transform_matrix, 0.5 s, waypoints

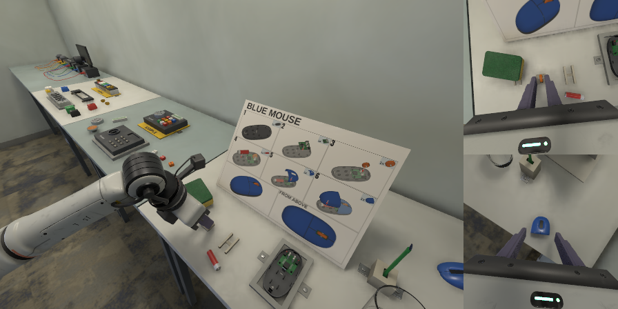R 370 -526 896, 8 33 -94, 97 -24 0, 74. L 482 87 874, 32 -27 -91, -64 -77 0, 21. Base. Camera 158 3 1329, 81 3 -59, 3 -100 0
right matrix: 0.221 0.972 0.085 0.370 0.914 -0.237 0.330 -0.526 0.341 0.004 -0.940 0.896; gripper: 0.074
left matrix: 0.695 -0.642 0.324 0.482 -0.583 -0.767 -0.267 0.087 0.420 -0.003 -0.908 0.874; gripper: 0.021
base: 0.000 0.000 0.000

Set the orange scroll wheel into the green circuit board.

right matrix: 0.221 0.972 0.085 0.370 0.914 -0.237 0.331 -0.526 0.341 0.004 -0.940 0.896
left matrix: 0.690 -0.648 0.323 0.484 -0.589 -0.761 -0.271 0.085 0.421 -0.004 -0.907 0.868
